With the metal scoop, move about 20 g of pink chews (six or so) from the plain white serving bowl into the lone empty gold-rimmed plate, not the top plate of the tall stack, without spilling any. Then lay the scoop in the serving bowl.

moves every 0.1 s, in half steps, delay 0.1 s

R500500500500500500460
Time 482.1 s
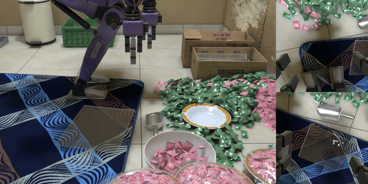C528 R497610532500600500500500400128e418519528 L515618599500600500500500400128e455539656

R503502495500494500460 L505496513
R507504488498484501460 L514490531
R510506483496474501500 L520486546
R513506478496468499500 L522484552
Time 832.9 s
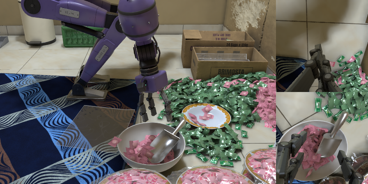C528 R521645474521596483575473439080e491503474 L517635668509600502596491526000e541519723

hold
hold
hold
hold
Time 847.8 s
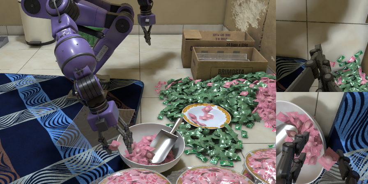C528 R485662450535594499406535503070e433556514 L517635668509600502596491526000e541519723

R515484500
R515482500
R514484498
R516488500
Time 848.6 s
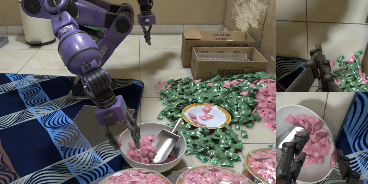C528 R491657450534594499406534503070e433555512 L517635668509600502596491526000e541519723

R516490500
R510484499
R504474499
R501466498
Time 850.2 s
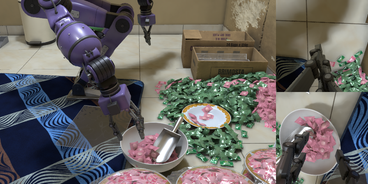C528 R494647450535594499406535503070e428550511 L517635668509600502596491526000e541519723

hold
hold
hold
hold
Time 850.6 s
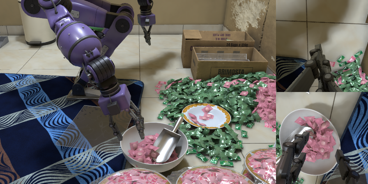C528 R494647450535594499406535503070e428550511 L517635668509600502596491526000e541519723

hold
hold
hold
hold
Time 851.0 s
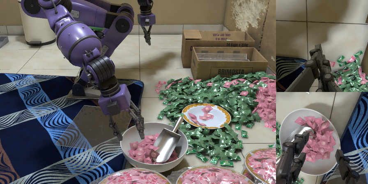C528 R494647450535594499406535503070e428550511 L517635668509600502596491526000e541519723

hold
hold
hold
hold
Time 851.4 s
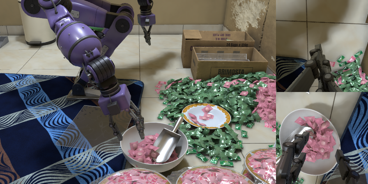C528 R494647450535594499406535503070e428550511 L517635668509600502596491526000e541519723

hold
hold
hold
hold
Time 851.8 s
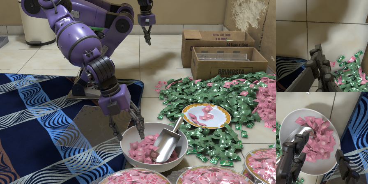C528 R494647450535594499406535503070e428550511 L517635668509600502596491526000e541519723

hold
hold
hold
hold
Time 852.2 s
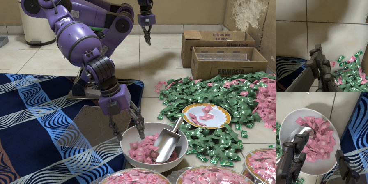C528 R494647450535594499406535503070e428550511 L517635668509600502596491526000e541519723

hold
hold
hold
hold
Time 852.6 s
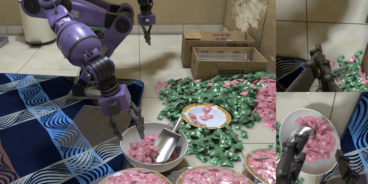C528 R494647450535594499406535503070e428550511 L517635668509600502596491526000e541519723

hold
hold
hold
hold
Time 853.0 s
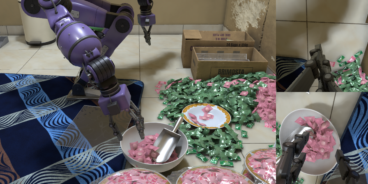C528 R494647450535594499406535503070e428550511 L517635668509600502596491526000e541519723

hold
hold
hold
hold
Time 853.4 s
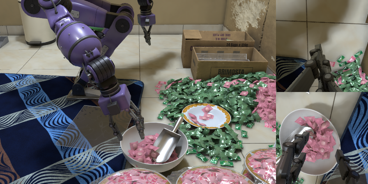C528 R494647450535594499406535503070e428550511 L517635668509600502596491526000e541519723

hold
hold
hold
hold
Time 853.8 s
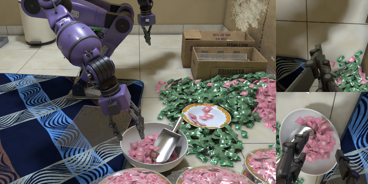C528 R494647450535594499406535503070e428550511 L517635668509600502596491526000e541519723

hold
hold
hold
hold
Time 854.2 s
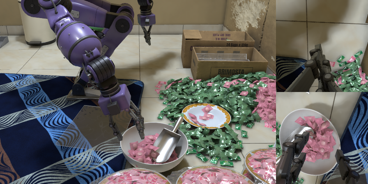C528 R494647450535594499406535503070e428550511 L517635668509600502596491526000e541519723

hold
hold
hold
hold
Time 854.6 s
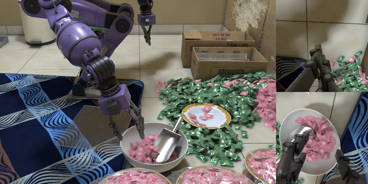C528 R494647450535594499406535503070e428550511 L517635668509600502596491526000e541519723

hold
hold
hold
hold
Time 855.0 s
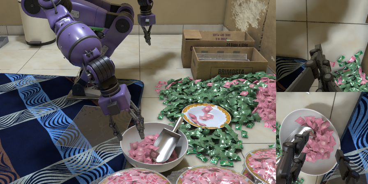C528 R494647450535594499406535503070e428550511 L517635668509600502596491526000e541519723

hold
hold
hold
hold
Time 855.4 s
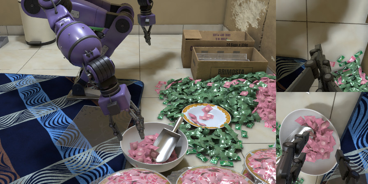C528 R494647450535594499406535503070e428550511 L517635668509600502596491526000e541519723

hold
hold
hold
hold
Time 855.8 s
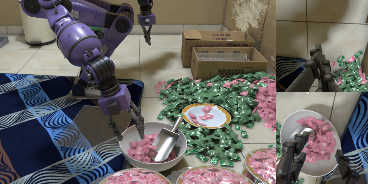C528 R494647450535594499406535503070e428550511 L517635668509600502596491526000e541519723

hold
hold
hold
hold
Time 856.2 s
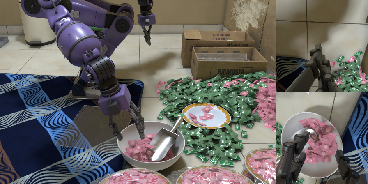C528 R494647450535594499406535503070e428550511 L517635668509600502596491526000e541519723

hold
hold
hold
hold
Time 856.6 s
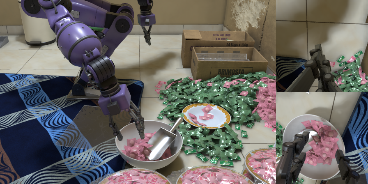C528 R494647450535594499406535503070e428550511 L517635668509600502596491526000e541519723

hold
hold
hold
hold
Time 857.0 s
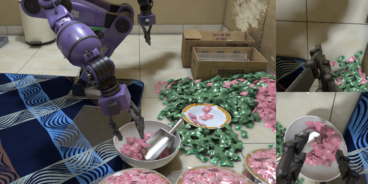C528 R494647450535594499406535503070e428550511 L517635668509600502596491526000e541519723

hold
hold
hold
hold
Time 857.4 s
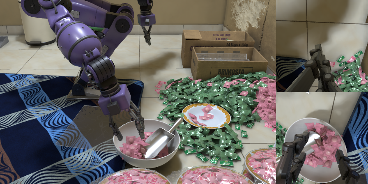C528 R494647450535594499406535503070e428550511 L517635668509600502596491526000e541519723

hold
hold
hold
hold
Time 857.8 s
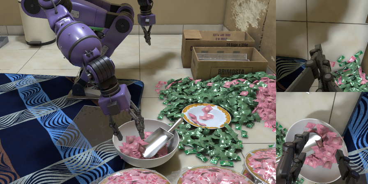C528 R494647450535594499406535503070e428550511 L517635668509600502596491526000e541519723

hold
hold
hold
hold
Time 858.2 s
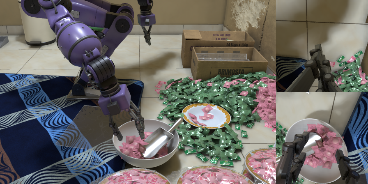C528 R494647450535594499406535503070e428550511 L517635668509600502596491526000e541519723

hold
hold
hold
hold
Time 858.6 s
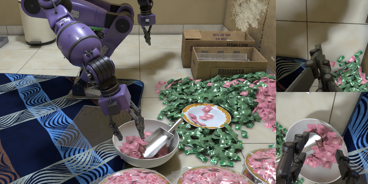C528 R494647450535594499406535503070e428550511 L517635668509600502596491526000e541519723

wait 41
R502494501495494503500
R507486502489486507495
R513476503482478511500
R519470503475470515490
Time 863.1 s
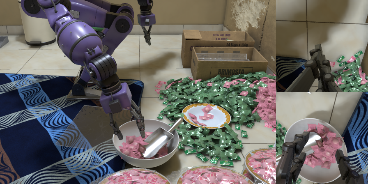C528 R495645451532595497405532497070e427549511 L517635668509600502596491526000e541519723

R529468501468462519500e493482487
R539468498462454522490e502488485
R550470493458448528500
R561474488454446529495
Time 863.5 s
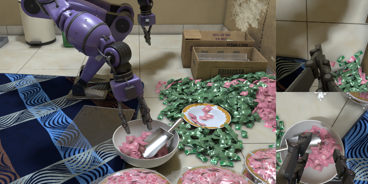C528 R501639451522596481408514464055e425545508 L517635668509600502596491526000e541519723

R574480481452442529500
R578488475450440530495
R583496470448440530500
R584504466448440532500
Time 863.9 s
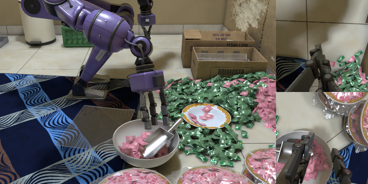C528 R516634447515588455433476430045e435545501 L517635668509600502596491526000e541519723

R584510459448438532500
R583518455448438530500
R577524453450440530500
R568528453452444529500
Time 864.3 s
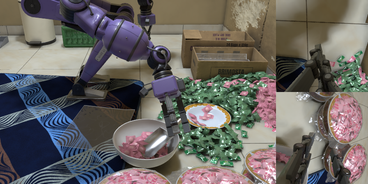C528 R535636439523569432478436427045e450550497 L517635668509600502596491526000e541519723

R556532454455448526500
R545532457460454523500
R530528465475470517500
R518524475490486509500
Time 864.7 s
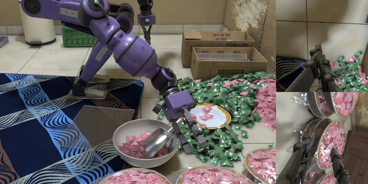C528 R549642429540550424518414453045e465555499 L517635668509600502596491526000e541519723

R510516481
R503512489
R501506496500500500500
hold
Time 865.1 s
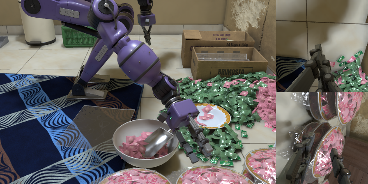C528 R552646425544548424524412458045e471558500 L517635668509600502596491526000e541519723

R498500501
hold
hold
hold
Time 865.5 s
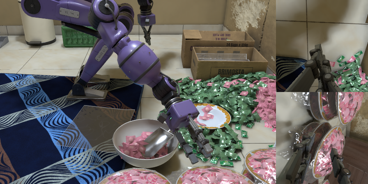C528 R552646424544548424524412458045e472558500 L517635668509600502596491526000e541519723

R506506490
R513512478
R516518473
R514516476
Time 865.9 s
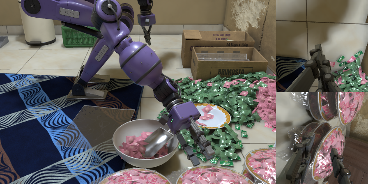C528 R553648422544548424524412458045e475559501 L517635668509600502596491526000e541519723

R511510480
R508500483
R507492488
R509490494
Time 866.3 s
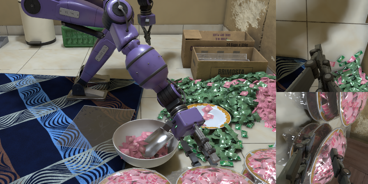C528 R556650418544548424524412458045e484560503 L517635668509600502596491526000e541519723

R510494497
R513496501
R517498502
R519498501
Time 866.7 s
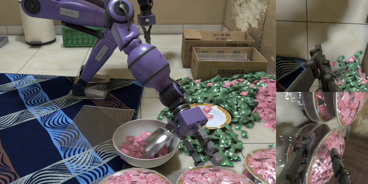C528 R558648417544548424524412458045e485559502 L517635668509600502596491526000e541519723

R521500501
R523498500
R523498500
R522498498
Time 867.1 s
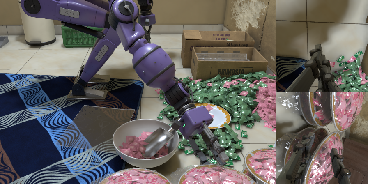C528 R562648417544548424524412458045e489560504 L517635668509600502596491526000e541519723

R522498498
R520498499
R518498497
R515498496
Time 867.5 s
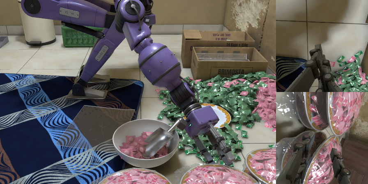C528 R567648417544548424524412458045e495560505 L517635668509600502596491526000e541519723

R512498497
R508498498
R502504501
R497508505
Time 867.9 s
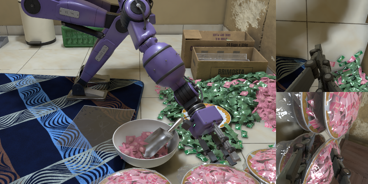C528 R570648416544548424524412458045e499559506 L517635668509600502596491526000e541519723

R494510510
R489508513
R489500521
R485490529
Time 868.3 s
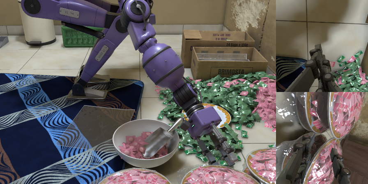C528 R568649418544548424524412458045e498560507 L517635668509600502596491526000e541519723

R481480532
R481476532
R488478524
R491486515
